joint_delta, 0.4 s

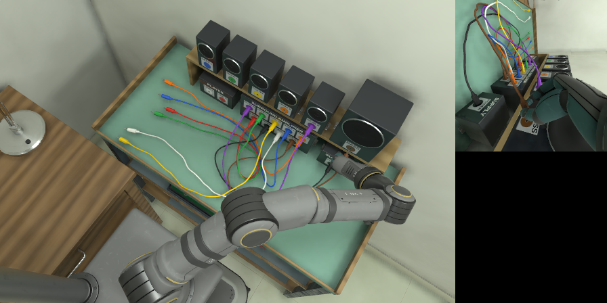R joints 24 49 -27 66 -106 -88 14, 561 -205 179, 63 7 -77, -4 100 6, 1, tips 12 30 104, 13 50 105, 5 37 53. Torso joints 589. Base. Camera 111 -148 1062, 32 21 -92, 56 -83 0

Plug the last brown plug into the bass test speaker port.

R501505502493503502502499t500505499i501495499m500500501 B500500500
